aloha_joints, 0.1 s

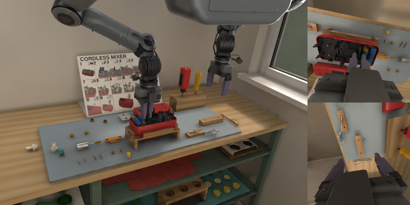R joints 64 59 -110 126 -61 -35 57, 254 -257 201, 0 0 -100, 100 5 0, 94. L joints 60 24 -117 111 -61 -39 -4, 230 99 136, 0 0 -100, -4 100 0, 15. Torso joints 779. Base. Camera -599 491 642, 80 -41 -44, -42 -91 7
[1.051, 0.420, -2.041, 1.939, -1.071, -0.683, -0.076, 0.16, 1.121, 1.027, -1.922, 2.199, -1.058, -0.604, 1.002, 1.00, 0.779, 0.000, 0.000, 0.000]

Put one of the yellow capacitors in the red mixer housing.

[1.072, 0.424, -2.026, 1.983, -1.118, -0.676, -0.027, 0.27, 1.121, 1.027, -1.922, 2.199, -1.058, -0.604, 1.002, 1.00, 0.779, 0.000, 0.000, 0.000]
